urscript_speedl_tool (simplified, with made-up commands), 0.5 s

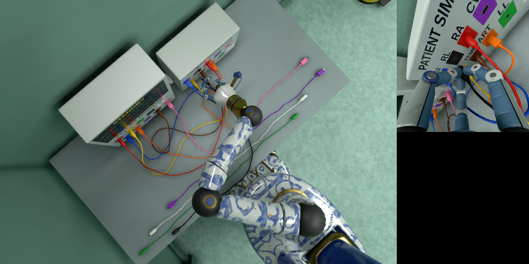R 31 1153 284, -60 53 61, 37 85 -38, 7, tips 0 -10 145, 12 2 145, -13 3 144. Base. Camera 1274, 0 100 8, 100 0 0

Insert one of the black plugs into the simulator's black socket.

speedl(in_tool([0.000, 0.001, 0.003, 0.00, 0.00, 0.00]), a=5)
rq_move(255)
set_thumb([0.000, 0.000, 0.000])
set_index([0.000, 0.000, 0.000])
set_middle([0.000, 0.002, 0.000])
set_base([0.000, 0.000, 0.000])
